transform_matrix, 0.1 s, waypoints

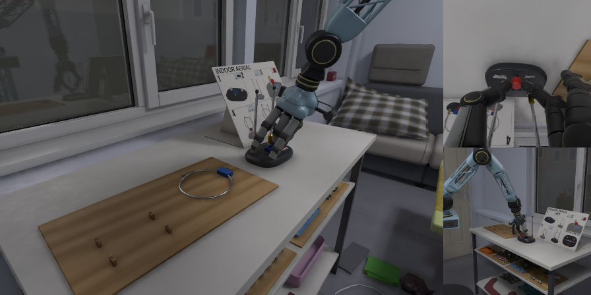R 679 -98 69, 29 9 -95, -26 96 1, 16, tips 0 -22 175, 30 95 177, 0 18 178, -30 95 176. Camera 152 457 352, 78 -50 -38, -54 -84 0
matrix: -0.920 -0.264 0.289 0.679 -0.248 0.965 0.091 -0.098 -0.303 0.012 -0.953 0.069; gripper: 0.016; thumb: 0.000 -0.022 0.175; index: 0.030 0.095 0.177; middle: 0.000 0.018 0.178; ring: -0.030 0.095 0.176

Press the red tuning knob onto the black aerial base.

matrix: -0.922 -0.264 0.284 0.679 -0.244 0.964 0.102 -0.098 -0.301 0.025 -0.953 0.058; gripper: 0.002; thumb: 0.000 -0.006 0.169; middle: 0.000 -0.007 0.167
